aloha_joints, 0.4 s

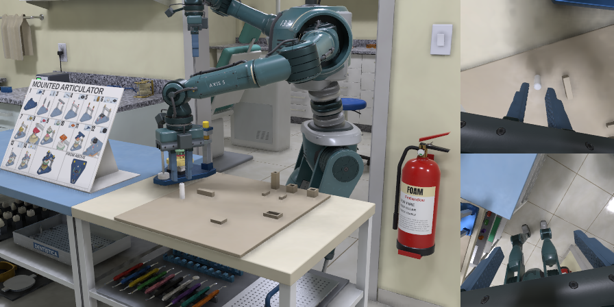R joints 116 37 -92 106 -66 97 -109, 398 -124 1191, 0 0 -100, 0 -100 0, 110. L joints 79 71 -94 90 86 -76 -50, 449 435 931, 0 0 -100, -94 -35 0, 27. Torso joints 461. Base. Camera 416 1707 1332, -7 -96 -26, -100 8 -2
[1.380, 1.234, -1.635, 1.570, 1.505, -1.327, -0.869, 0.24, 2.032, 0.640, -1.600, 1.854, -1.144, 1.701, -1.904, 1.00, 0.461, 0.000, 0.000, 0.000]

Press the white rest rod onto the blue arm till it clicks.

[1.370, 1.211, -1.699, 1.542, 1.504, -1.252, -0.877, 0.24, 2.033, 0.640, -1.599, 1.855, -1.143, 1.701, -1.903, 1.00, 0.461, 0.000, 0.000, 0.000]
